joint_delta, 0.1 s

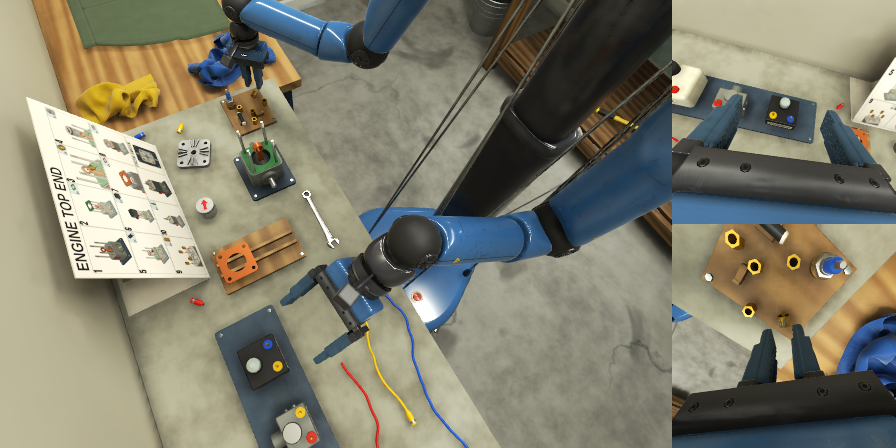R joints 52 13 82 3 -96 81, 361 -551 56, 4 5 -100, 74 -68 0, 22. L joints -15 -6 125 -16 -67 -162, 544 151 250, 81 5 -59, 7 -100 0, 94. Torso joints 824. Base. Camera 560 235 853, -22 -33 -92, -87 48 3

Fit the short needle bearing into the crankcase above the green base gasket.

R503502499499499494500 L501500500501500500500 B500500500
